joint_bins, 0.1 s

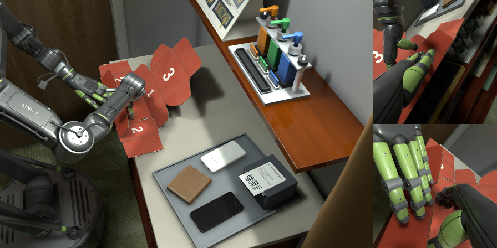R joints 49 29 -68 86 79 -56 -41, 454 -35 817, 0 2 -100, 11 99 2, 80, tips 16 0 124, 21 94 125, 4 94 125, -12 95 122, -27 96 107. L joints 11 26 -62 125 -5 -69 39, 317 -9 822, 12 -8 -99, -84 52 -15, 30, tips 56 -104 75, 27 -144 97, 4 -153 101, -17 -146 96, -39 -121 88. Torso joints 465. Base. Camera 351 -1050 1781, 21 66 -72, 96 -29 1

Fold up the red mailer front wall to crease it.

128 128 128 128 128 128 128 212 128 128 128 128 128 128 128 129 128 128 128 128 128 128 128 128 128 128 128 128 128 128 79 128 128 128 128 128 128 128 128 128 128 128 128 128 128 128 128 128 128 128
